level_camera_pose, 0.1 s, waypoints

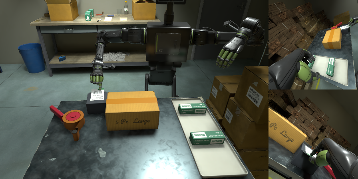R -213 593 970, 7 72 -69, 10 -70 -71, 0, tips 15 35 125, 16 53 126, 6 44 74, -10 40 66, -22 39 60. L 442 381 870, -21 98 1, 70 14 70, 44, tips 15 -17 124, 21 -76 125, 4 -76 125, -13 -77 121, -28 -79 109. Base. Camera 680, 0 53 85, 100 0 0
R447648492507572431510430429000t500500500i500500500m500500500r500500500l500500500 L611595467479598501570514570044t500500500i500500500m500500500r500500500l500500500 B500500500

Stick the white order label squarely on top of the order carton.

R447648492507572431509430429000t502517492i503482492m500500497r500500497l501500497 L611595467479598501569514571045
